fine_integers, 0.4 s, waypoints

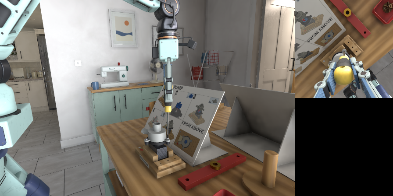R 580 -165 267, 0 0 -100, -42 -91 0, 31. Base. Camera 287 -657 374, 39 90 -20, 91 -40 -4
57962,-16508,26702,-30658,6814,33,3125,0,0,0

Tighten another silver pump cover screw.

57765,-16698,26509,-25089,18978,35,2234,-6,6,-1
